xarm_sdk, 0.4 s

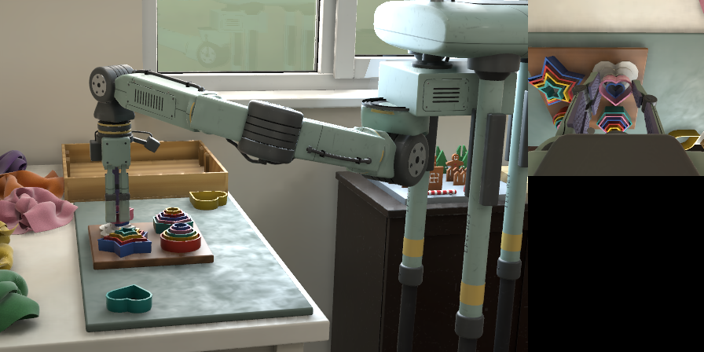R 762 -86 79, 0 -1 -100, 0 -100 1, 51. Base. Camera 872 1527 547, -24 -94 -24, -97 24 2
arm.set_servo_cartesian([762.2, -86.1, 78.6, 179.7, 0.1, 0.0])
arm.set_gripper_position(358)
base.move(0.0, 0.0, 0.0)

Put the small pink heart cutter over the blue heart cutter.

arm.set_servo_cartesian([762.4, -86.1, 64.4, 179.7, 0.1, 0.1])
arm.set_gripper_position(317)
